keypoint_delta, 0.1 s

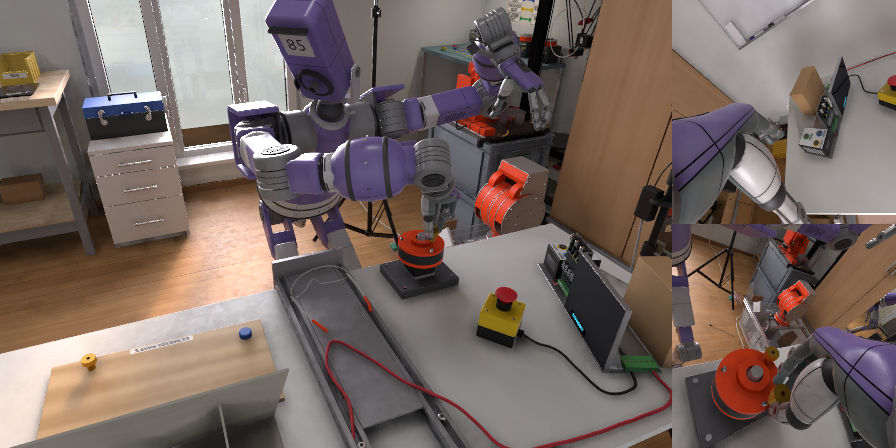R 204 523 877, -1 100 0, 49 0 87, 19, tips 15 28 124, 24 62 125, 6 63 125, -10 43 55. L 427 354 1104, 0 100 0, -69 0 72, 96, tips 15 12 123, 21 -106 124, 4 -106 125, -13 -107 122. Base. Camera 688, -1 50 87, 100 1 0

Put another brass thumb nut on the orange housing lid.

R504512501508501513493501487t500510497i499497499m500494498r500500500 L500500500 B500500500
